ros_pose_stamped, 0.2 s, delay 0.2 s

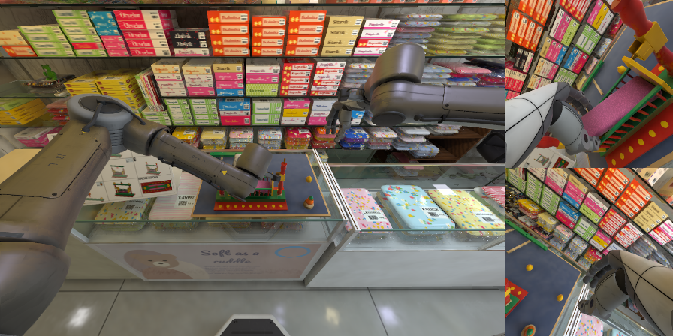R 616 -268 1181, -1 0 -100, 100 0 -1, 33, tips 15 26 134, 26 75 136, 6 75 135, -11 44 71. L 579 54 1003, 3 38 -93, -100 0 -3, 49, tips 13 -18 134, 26 -84 135, 7 -84 136, -11 -47 60. Base. Head 0 43. Camera 139 -2 1476, 73 0 -68, 0 -100 0
right_pose: {position: {x: 0.6159, y: -0.2684, z: 1.1806}, orientation: {x: -0.707, y: -0.707, z: 0.002, w: 0.001}}
right_gripper: {position: 0.0327}
right_thumb: {thumb_x: 0.0145, thumb_y: 0.0260, thumb_z: 0.1343}
right_index: {index_x: 0.0259, index_y: 0.0747, index_z: 0.1355}
right_middle: {middle_x: 0.0065, middle_y: 0.0750, middle_z: 0.1353}
right_ring: {ring_x: -0.0111, ring_y: 0.0435, ring_z: 0.0711}
left_pose: {position: {x: 0.5787, y: 0.0541, z: 1.0029}, orientation: {x: -0.696, y: 0.692, z: 0.126, w: 0.145}}
left_gripper: {position: 0.0493}
left_thumb: {thumb_x: 0.0133, thumb_y: -0.0182, thumb_z: 0.1338}
left_index: {index_x: 0.0261, index_y: -0.0836, index_z: 0.1352}
left_middle: {middle_x: 0.0071, middle_y: -0.0838, middle_z: 0.1355}
left_ring: {ring_x: -0.0110, ring_y: -0.0466, ring_z: 0.0600}
base: {forward: 0.0000, left: 0.0000, turn_left: 0.000}
head: {pan: 0.000, tilt: 0.749}

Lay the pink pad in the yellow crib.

right_gripper: {position: 0.0330}
right_thumb: {thumb_x: 0.0148, thumb_y: 0.0256, thumb_z: 0.1343}
right_middle: {middle_x: 0.0066, middle_y: 0.0758, middle_z: 0.1353}
right_ring: {ring_x: -0.0111, ring_y: 0.0435, ring_z: 0.0712}
left_pose: {position: {x: 0.5787, y: 0.0542, z: 1.0028}, orientation: {x: -0.696, y: 0.692, z: 0.126, w: 0.145}}
left_gripper: {position: 0.0512}
left_thumb: {thumb_x: 0.0133, thumb_y: -0.0172, thumb_z: 0.1338}
left_index: {index_x: 0.0262, index_y: -0.0847, index_z: 0.1353}
left_middle: {middle_x: 0.0069, middle_y: -0.0849, middle_z: 0.1355}
left_ring: {ring_x: -0.0110, ring_y: -0.0464, ring_z: 0.0597}
head: {pan: 0.003, tilt: 0.749}
